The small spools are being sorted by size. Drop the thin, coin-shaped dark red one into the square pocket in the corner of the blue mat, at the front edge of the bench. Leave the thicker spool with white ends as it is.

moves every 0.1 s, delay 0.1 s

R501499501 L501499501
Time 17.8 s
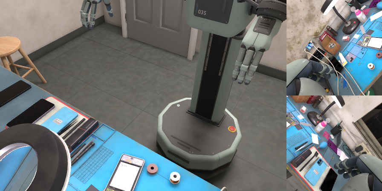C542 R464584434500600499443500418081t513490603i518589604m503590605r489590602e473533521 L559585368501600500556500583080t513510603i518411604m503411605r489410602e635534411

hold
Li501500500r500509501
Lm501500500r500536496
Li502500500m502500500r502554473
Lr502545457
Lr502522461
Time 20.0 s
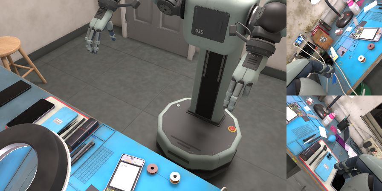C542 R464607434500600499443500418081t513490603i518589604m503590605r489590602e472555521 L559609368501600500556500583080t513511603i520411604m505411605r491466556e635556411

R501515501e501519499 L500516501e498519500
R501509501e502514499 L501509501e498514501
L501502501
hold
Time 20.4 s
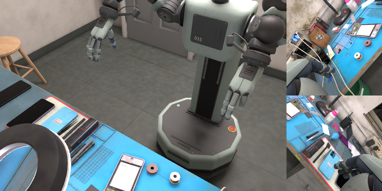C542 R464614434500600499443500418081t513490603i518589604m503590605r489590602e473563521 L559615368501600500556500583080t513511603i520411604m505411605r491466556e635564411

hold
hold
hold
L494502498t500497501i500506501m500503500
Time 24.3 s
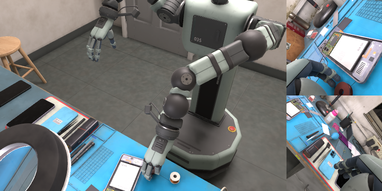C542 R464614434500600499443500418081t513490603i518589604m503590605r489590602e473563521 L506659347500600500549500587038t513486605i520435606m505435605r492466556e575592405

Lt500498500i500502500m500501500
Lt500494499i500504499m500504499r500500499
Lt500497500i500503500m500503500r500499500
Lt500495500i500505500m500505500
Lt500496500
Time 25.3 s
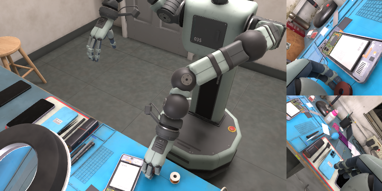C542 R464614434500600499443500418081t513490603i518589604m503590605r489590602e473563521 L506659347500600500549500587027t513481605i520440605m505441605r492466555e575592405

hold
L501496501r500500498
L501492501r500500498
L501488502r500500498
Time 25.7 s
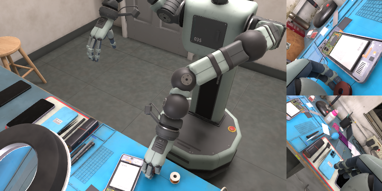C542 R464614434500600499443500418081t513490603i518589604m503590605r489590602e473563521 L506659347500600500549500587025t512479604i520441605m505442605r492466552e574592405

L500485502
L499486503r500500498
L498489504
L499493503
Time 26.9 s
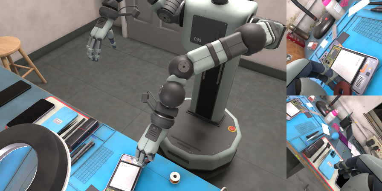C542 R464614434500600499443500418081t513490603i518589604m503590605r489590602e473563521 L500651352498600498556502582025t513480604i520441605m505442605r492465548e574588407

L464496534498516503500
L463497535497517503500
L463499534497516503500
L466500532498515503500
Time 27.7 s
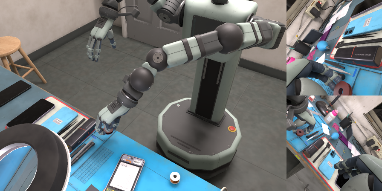C542 R463614435500600499443500418081t513490603i518589604m503590605r489590602e473563521 L469651377489599494586512549025t513480604i520441605m505442605r492465548e561593417

L494514508500504501500
L499512503
L501508501
hold
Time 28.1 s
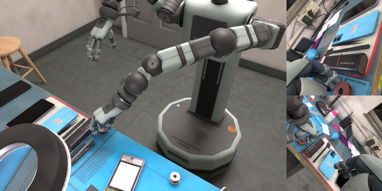C542 R463614434500600499443500418081t513490603i518589604m503590605r489590602e473563521 L465657381488599494589514543025t513480604i520441605m505442605r492465548e558597419

hold
hold
L502500502
L503502503t501490498i499506499m500504499r500499499
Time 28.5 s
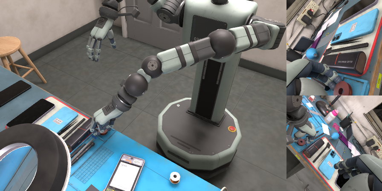C542 R463614435500600499443500418081t513490603i518589604m503590605r489590602e473563521 L465658381488599494589514543025t513480604i520441605m505442605r492465548e558598419

Lt500497500i500502500m500501500r500499500
Lt500501500i500499500m500499500r500501500
Lr500501501
Li500499500m500499500
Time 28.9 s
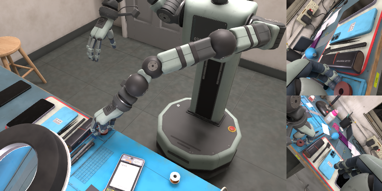C542 R463614435500600499443500418081t513490603i518589604m503590605r489590602e473563521 L465659382488599494589514543028t513481604i520440605m505441605r492465547e558598418

Lt500501500i500499500m500499500
Lt500503500i500497500m500497500
Lt500504500i500497500m500496500
Lt500503500m500497500r500500501
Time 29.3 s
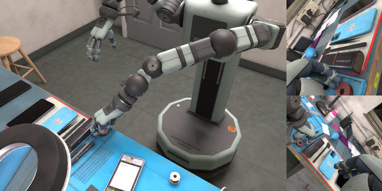C542 R463614435500600499443500418081t513490603i518589604m503590605r489590602e473563521 L465659382488599494589514543032t512483604i520438605m505439605r492465548e558598418

Lr500501503
L502499501
L502495501
L502490501t501503500
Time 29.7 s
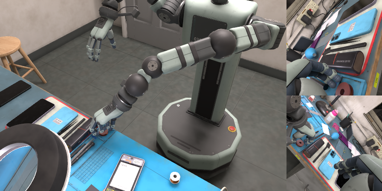C542 R463614434500600499443500418081t513490603i518589604m503590605r489590602e473563521 L465658382488599494589514543034t512484604i520436605m505437605r492466551e558598418

L503481501t500501500r500500501
L505473502t500502500i500499500m500498500r500500503
L510466505t500504500i500495500m500495500r500500503
L515463507t500508500i500492500m500492500r500500503
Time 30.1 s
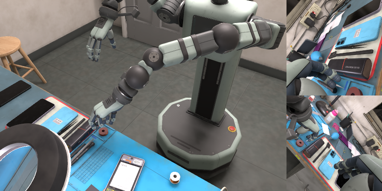C542 R463614435500600499443500418081t513490603i518589604m503590605r489590602e473563521 L466650383488599494589514543037t513486604i520436605m505436605r492466553e560593418

L520465509m500493500e520472493
L522472512e522476491
L519482510r500500501e518482494
L514490507
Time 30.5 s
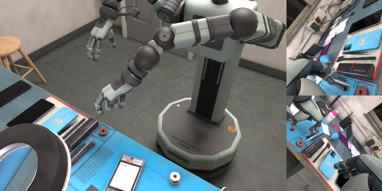C542 R464614435500600499443500418081t513490603i518589604m503590605r489590602e473563521 L474636387487599494589514543052t513493604i520429605m505428605r492466555e569580416

L508496503
L503498501
hold
hold
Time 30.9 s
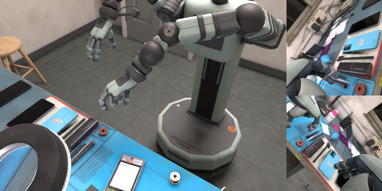C542 R463614435500600499443500418081t513490603i518589604m503590605r489590602e473563521 L476635388488599494589514543052t513494604i520428605m505428605r492466555e572577415

hold
hold
hold
hold
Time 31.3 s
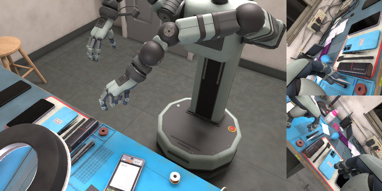C542 R463614435500600499443500418081t513490603i518589604m503590605r489590602e473563521 L476635388488599494589514543052t513494604i520428605m505428605r492466555e572577415

hold
hold
hold
hold
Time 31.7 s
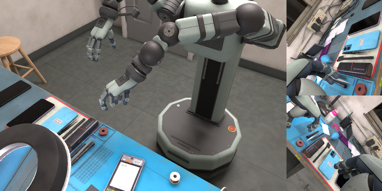C542 R463614435500600499443500418081t513490603i518589604m503590605r489590602e473563521 L476635388488599494589514543052t513494604i520428605m505428605r492466555e572577415

done
